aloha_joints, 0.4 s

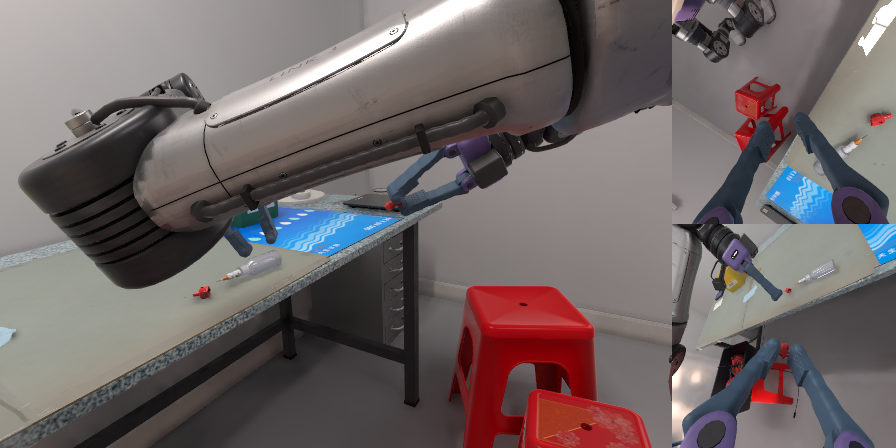R joints 87 -9 -97 92 -138 36 111, 386 296 168, 26 82 -51, 38 -58 -72, 12. L joints 42 64 -25 76 91 -106 -5, 468 493 108, -5 -41 -91, 15 90 -41, 27. Torso joints 150. Camera -107 471 272, 95 -16 -25, -18 -98 -5
[0.732, 1.110, -0.444, 1.331, 1.591, -1.846, -0.080, 0.27, 1.512, -0.152, -1.700, 1.602, -2.404, 0.627, 1.944, 0.12, 0.150]

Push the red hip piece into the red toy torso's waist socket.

[0.899, 1.042, -0.571, 1.149, 1.352, -1.880, -0.722, 0.27, 1.512, -0.151, -1.700, 1.602, -2.404, 0.626, 1.943, 0.00, 0.150]
